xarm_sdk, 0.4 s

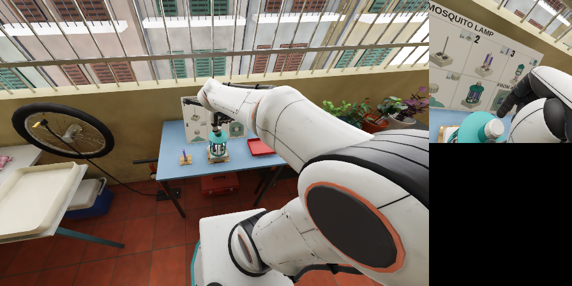R 555 43 1116, 1 1 -100, 88 -47 0, 25, tips 21 34 177, 22 99 178, 9 62 105, -14 57 94, -30 55 85. Base. Head -9 49. Camera 18 145 1615, 65 -10 -75, -15 -99 0
arm.set_servo_cartesian([554.5, 43.1, 1116.0, 179.9, -0.6, 61.8])
arm.set_gripper_position(158)
arm.move_thumb(21.4, 33.9, 176.7)
arm.move_index(21.8, 99.2, 177.9)
arm.move_middle(9.1, 61.7, 105.0)
arm.move_ring(-13.8, 57.4, 93.7)
arm.move_little(-30.5, 55.2, 84.6)
base.move(0.0, 0.0, 0.0)
head.move(-8.6, 48.7)

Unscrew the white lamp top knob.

arm.set_servo_cartesian([555.6, 42.6, 1116.1, 180.0, -0.1, 22.5])
arm.set_gripper_position(156)
arm.move_thumb(20.6, 33.4, 176.7)
arm.move_index(21.7, 98.7, 177.8)
arm.move_middle(9.0, 61.8, 105.4)
arm.move_little(-30.2, 55.2, 84.7)
head.move(-8.7, 48.7)
